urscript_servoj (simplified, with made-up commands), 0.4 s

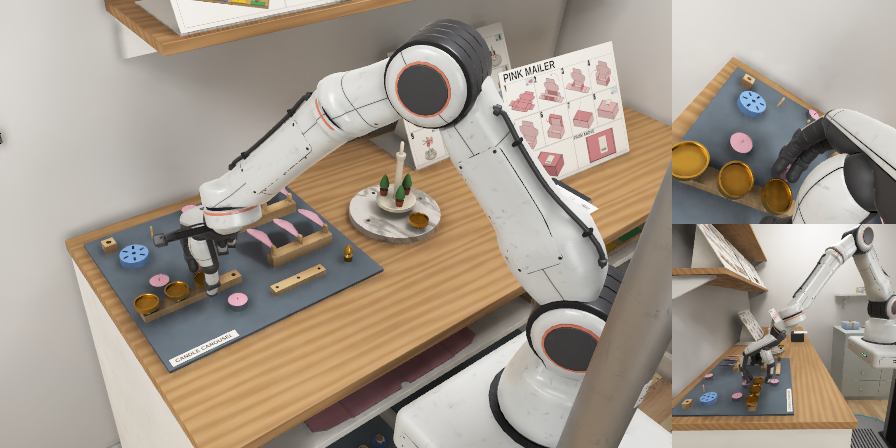R joints -26 34 105 -75 28 90, 676 231 56, 2 0 -100, 98 -19 2, 55, tips 21 29 177, 34 105 178, 9 105 178, -14 57 93, -30 56 84. Torso joints 585. Base. Camera -215 617 898, 63 -49 -60, -59 -80 4
servoj([-0.4591, 0.5896, 1.8296, -1.3108, 0.4807, 1.5778])
rq_move(153)
set_thumb([0.021, 0.029, 0.177])
set_index([0.034, 0.105, 0.178])
set_middle([0.009, 0.105, 0.178])
set_ring([-0.014, 0.057, 0.093])
set_little([-0.030, 0.056, 0.084])
set_torso([0.585])
set_base([0.000, 0.000, 0.0000])

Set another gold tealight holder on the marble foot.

servoj([-0.4607, 0.5971, 1.8272, -1.3258, 0.4820, 1.5919])
rq_move(156)
set_thumb([0.021, 0.031, 0.177])
set_index([0.034, 0.102, 0.178])
set_middle([0.009, 0.102, 0.178])
set_ring([-0.014, 0.057, 0.094])
set_base([0.000, 0.000, -0.0003])
